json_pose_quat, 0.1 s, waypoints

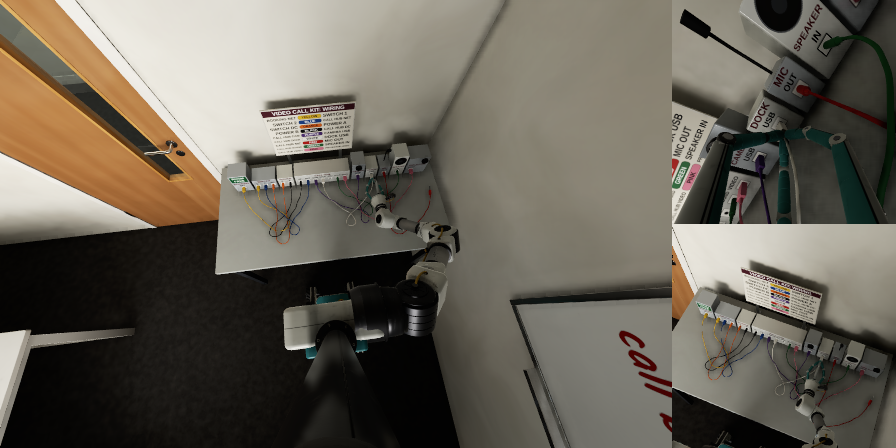R 721 -311 40, 97 0 -25, -25 0 -97, 1, tips 0 -6 198, 7 4 198, -6 4 198. Base. Camera 31 -17 1203, 36 -4 -93, -13 -99 0
{"arm": {"position": [0.721, -0.311, 0.040], "rotation": [0.434, -0.559, 0.558, -0.432], "gripper": 0.001, "thumb": [0.000, -0.006, 0.198], "index": [0.007, 0.004, 0.198], "middle": [-0.006, 0.004, 0.198]}, "base": [0.000, 0.000, 0.000]}

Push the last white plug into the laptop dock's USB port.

{"arm": {"position": [0.726, -0.312, 0.043], "rotation": [0.433, -0.560, 0.558, -0.432], "gripper": 0.007, "thumb": [0.000, 0.006, 0.194], "index": [-0.010, -0.006, 0.191], "middle": [0.010, -0.006, 0.191]}}
